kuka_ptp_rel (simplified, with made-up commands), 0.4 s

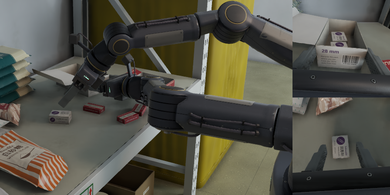R joints -19 75 26 37 -58 47 -155, 743 114 70, 59 22 -78, 36 -93 1, 56. L joints 2 91 55 61 4 -42 101, 770 -106 40, 95 -27 -15, -27 -96 0, 91. Torso joints 123. Camera 38 1147 584, 38 -84 -38, -91 -42 4

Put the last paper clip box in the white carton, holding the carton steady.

R: PTP_REL {A1 -0.12, A2 0.49, A3 -0.15, A4 -0.26, A5 -0.07, A6 -0.26, A7 0.15}
L: GRIP(88.9)
